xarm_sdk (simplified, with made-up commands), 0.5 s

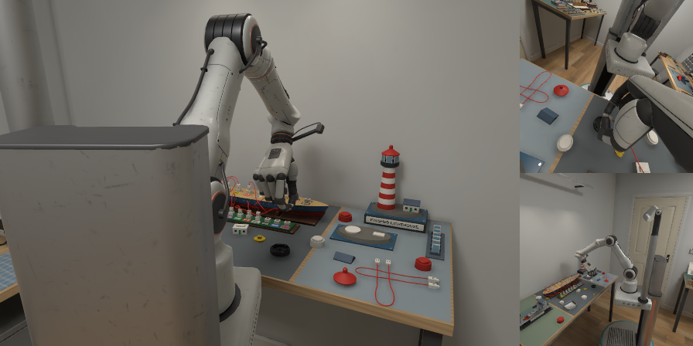R 479 -160 130, -6 -20 -98, -94 35 -1, 0, tips 24 52 154, 26 80 156, 9 64 89, -14 61 80, -31 59 73. Base. Camera -491 -192 534, 95 11 -29, 11 -99 -2
arm.set_servo_cartesian([479.4, -160.4, 130.0, -179.5, -11.9, -110.7])
arm.set_gripper_position(0)
arm.move_thumb(24.3, 51.6, 154.4)
arm.move_index(26.0, 79.8, 155.9)
arm.move_middle(8.9, 63.7, 88.6)
arm.move_ring(-14.1, 61.4, 79.6)
arm.move_little(-31.0, 59.1, 72.6)
base.move(0.0, 0.0, 0.0)

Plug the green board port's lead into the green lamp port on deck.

arm.set_servo_cartesian([512.9, -174.2, 96.1, -180.0, -6.1, -105.8])
arm.move_thumb(25.5, 60.2, 150.5)
arm.move_index(27.3, 72.3, 152.6)
arm.move_middle(8.9, 64.0, 89.5)
arm.move_ring(-14.3, 61.8, 79.2)
arm.move_little(-30.5, 59.0, 72.7)
base.move(0.1, -0.1, 0.0)
